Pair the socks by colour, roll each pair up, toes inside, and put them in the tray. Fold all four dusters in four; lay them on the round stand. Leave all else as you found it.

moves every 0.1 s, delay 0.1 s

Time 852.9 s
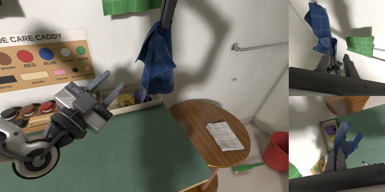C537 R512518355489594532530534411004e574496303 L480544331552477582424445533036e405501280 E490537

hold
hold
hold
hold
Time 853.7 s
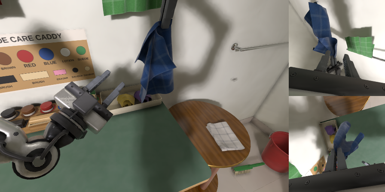C537 R512518355489594532530534411004e574496303 L480544331552477582424445533036e405501280 E490537

hold
hold
hold
hold
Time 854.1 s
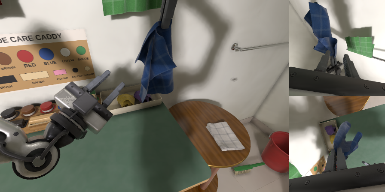C537 R512518355489594532530534411004e574496303 L480544331552477582424445533036e405501280 E490537

hold
hold
hold
hold
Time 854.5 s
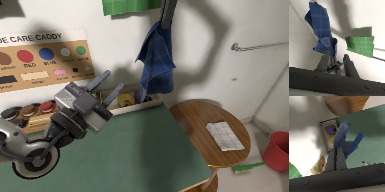C537 R512518355489594532530534411004e574496303 L480544331552477582424445533036e405501280 E490537

hold
hold
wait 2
L500501501501500499493e496507502
L501502503502500499500e494513503
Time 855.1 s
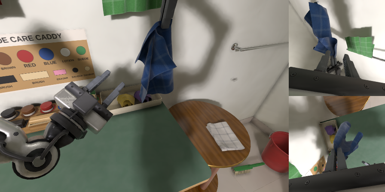C537 R512518355489594532530534411004e574496303 L480544331552477582424445533036e405501280 E490537

L502502505504501498495e496516505
L503502507506501497500e498518507
L505502508506501497500e499520508
L505503508506501497500e500520508
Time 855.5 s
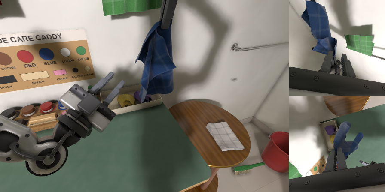C537 R512518355489594532530534411004e574496303 L481545333552470580422446530024e404508282 E490537

L505501508507502497500e501518507
L506501508507502497500e503518507
L506500509506501497500e502517506
L506500509506501497500e503517506
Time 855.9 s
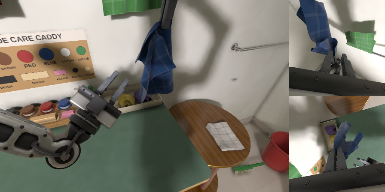C537 R512518355489594532530534411004e574496303 L484546338552459575420447526024e405518286 E490537

L507499509506501497500e504516506
L507499509506501497500e504516505
L507498510507501497500e505517505
L507497511507502497500e506516505
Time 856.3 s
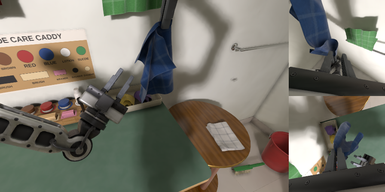C537 R512518355489594532530534411004e574496303 L487545342551449570418448522024e407525289 E490537

R500499500 L508494510506502498500e503514503
L509492510505501498500e502515502
L508490511504500498500e502513502
L508489511503500499500
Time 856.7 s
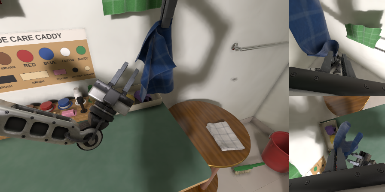C537 R512518355489594532530534411004e574496303 L491542346550442564416449520024e408532290 E490537

L508489511
L509492510
L507493508
L504494505
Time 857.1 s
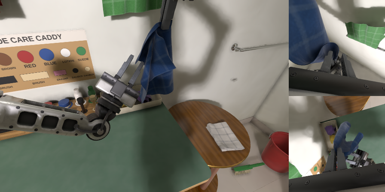C537 R512518355489594532530534411004e574496303 L494538351550441564416449519024e411532291 E490537

L502497502
L501499501
hold
hold
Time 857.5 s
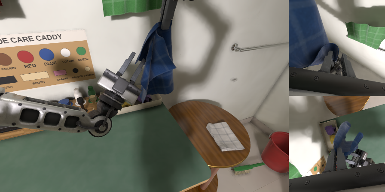C537 R512518355489594532530534411004e574496303 L495537351550441564416449519024e412531292 E490537

hold
hold
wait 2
L500500500500500499493
hold
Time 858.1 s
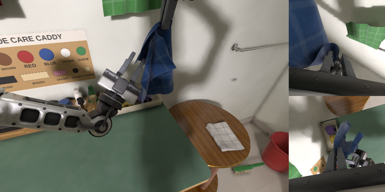C537 R512518355489594532530534411004e574496303 L495537351550441564416449519024e412531292 E490537

L500500500500501500493
hold
L500500500500500500496
hold
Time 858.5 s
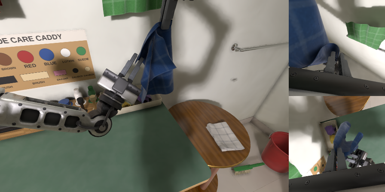C537 R512518355489594532530534411004e574496303 L495537351550441563416450520003e412531292 E490537

L500500500500500500497
hold
hold
hold
hold
L500500500500500500504
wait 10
L499498499498500500500
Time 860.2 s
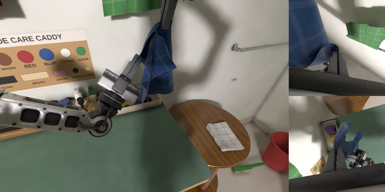C537 R512518355489594532530534411004e574496303 L495538351550441563416450520002e412531292 E490537

L498497499496499501500
L497495499493499501500
L496494499490499501500
L495493500489499501500
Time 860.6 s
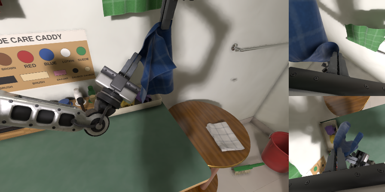C537 R512518355489594532530534411004e574496303 L494536351550447568416451523002e409529290 E490537

L495493500489499500500
L495492499489499500500
L495492499489499501500e491480491
L496493499489500501500
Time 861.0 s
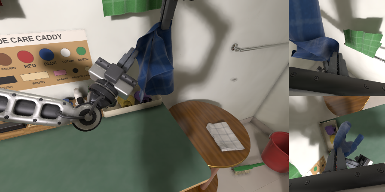C537 R512518355489594532530534411004e574496303 L492533351549460577416454530002e405523287 E490537

L497493499489500501500
L496493500488499501500
L496493500488499501500
L496493500489499501500
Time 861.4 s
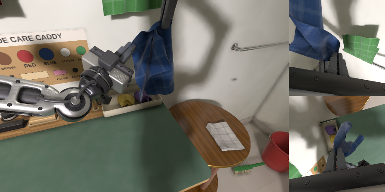C537 R512518355489594532530534411004e574496303 L490529351549474583417459536002e401515283 E490537

L497493500489499501500
L497493499488499500500
L498493499488499500500
L498493500489499501500
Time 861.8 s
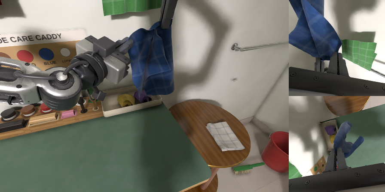C537 R512518355489594532530534411004e574496303 L489526350548490587416465542002e400506279 E490537

L498493501489499501500
L498494501489499501500
L498494501488499501500
L498493501488499501500
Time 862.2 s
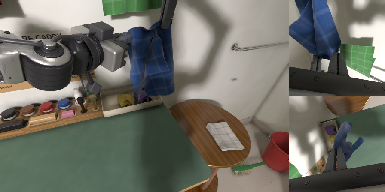C537 R512518355489594532530534411004e574496303 L488523351547507588416471547002e401495272 E490537

L498493501489499501500
L499494500489499501500
L499494500488499501500
L498493501488499501500
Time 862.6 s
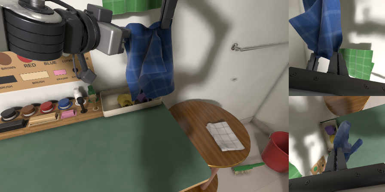C537 R512518355489594532530534411004e574496303 L487520351545521587416477549002e404487268 E490537

L498493501488499501500
L498494501488499501500
L498494501489499501500e529473479
L499496500491499500500
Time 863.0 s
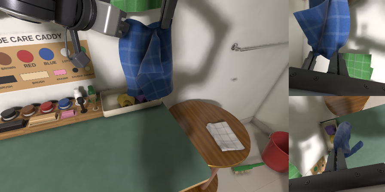C537 R512518355489594532530534411004e574496303 L486517351544538581416485552002e416471257 E490537

L499494501494499499500e524484486
L499493503495498499500e496503503
L498495502493498500500e472519516
L496498500490500501500e471523519
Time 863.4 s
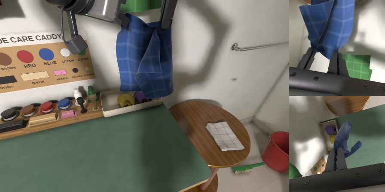C537 R512518355489594532530534411004e574496303 L486514352542545579414491551002e416472257 E490537

L497496499489500501500e481519516
L499494499489500501500e491514514
L499494500490500501500
L499495501492500500500
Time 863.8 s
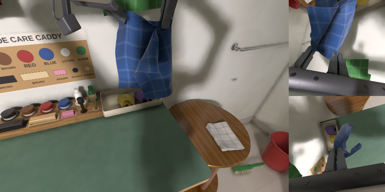C537 R512518355489594532530534411004e574496303 L485512352541557571414497552002e411477262 E490537

L500497500495500500500
hold
L500500500
hold
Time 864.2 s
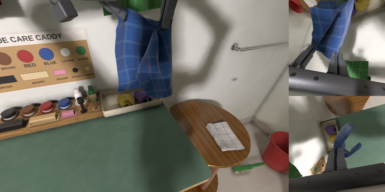C537 R512518355489594532530534411004e574496303 L485511352541561568415500552002e411479264 E490537

hold
hold
hold
hold
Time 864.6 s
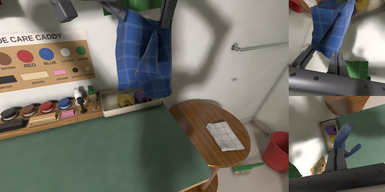C537 R512518355489594532530534411004e574496303 L485512352541561568415500552002e411479264 E490537

hold
hold
hold
hold
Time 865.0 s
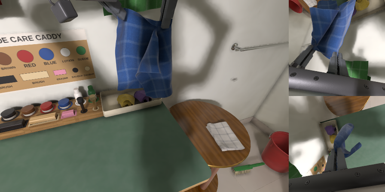C537 R512518355489594532530534411004e574496303 L485511352541561568414500552002e411479264 E490537

hold
hold
hold
R500500500500500500530
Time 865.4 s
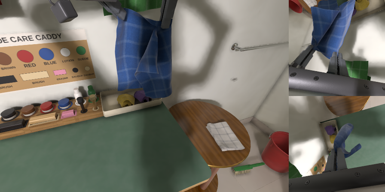C537 R512518355489594532530534411004e574496303 L485511352541561568414500552002e411479264 E490537

hold
hold
hold
hold
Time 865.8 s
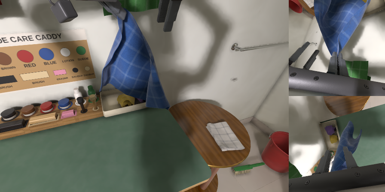C537 R512518355489594532530534411034e574496303 L485511352541561568414500552002e411479264 E490537

hold
hold
hold
hold
